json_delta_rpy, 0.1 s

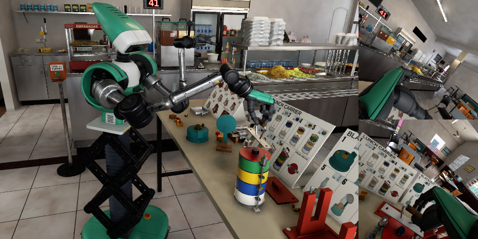R 675 -288 319, 17 10 -98, 90 39 20, 11, tips 15 31 124, 23 58 125, 7 57 126, -10 43 56, -22 42 51. L 404 379 531, 90 40 -17, 36 -91 -21, 96, tips 15 12 123, 21 -106 124, 4 -106 125, -13 -107 122, -28 -104 102. Base. Camera 597 -1214 646, -21 91 -35, 97 24 2

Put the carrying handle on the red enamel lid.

{"right": {"grip": 0.00}}
